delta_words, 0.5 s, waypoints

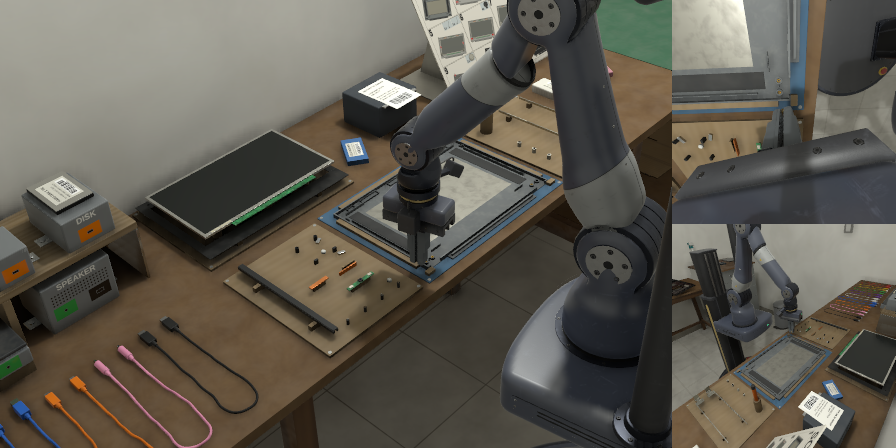R 72 975 1181, -1 100 -1, 85 1 -52, 3. Camera 1816, -4 60 80, 100 7 0

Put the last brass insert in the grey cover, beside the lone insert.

R right 137 away 139 tipaway 1 cw 8 tipright 1 open 1
